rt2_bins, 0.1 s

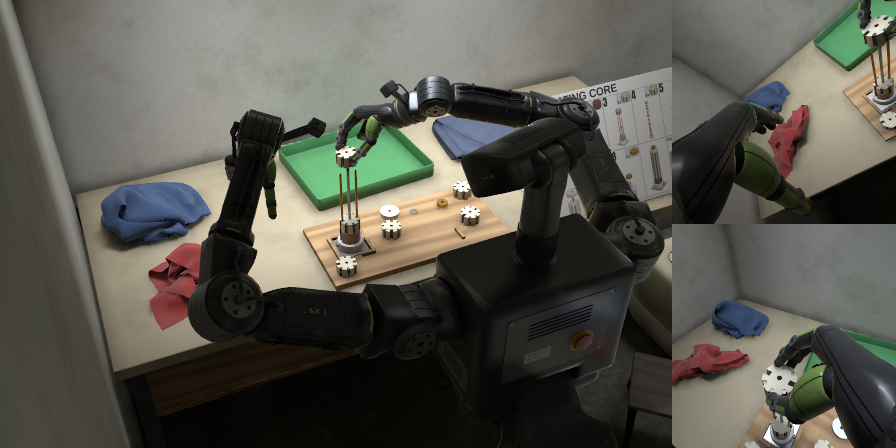R 520 125 278, -4 60 -80, 98 17 8, 35, tips 15 22 124, 24 69 125, 5 74 126, -10 42 56, -22 42 51. L 378 354 327, 0 0 -100, -100 0 0, 96, tips 15 12 123, 21 -106 124, 4 -106 125, -13 -107 122, -28 -104 102. Base. Camera -787 631 1180, 74 -27 -62, -37 -93 -4

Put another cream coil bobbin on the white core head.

0 128 128 125 128 128 128 202 128 128 128 128 128 128 128 128 128 128 128 128 128 128 128 128 128 128 128 128 128 0 128 128 128 128 128 128 128 128 128 128 128 128 128 128 128 128 128 128
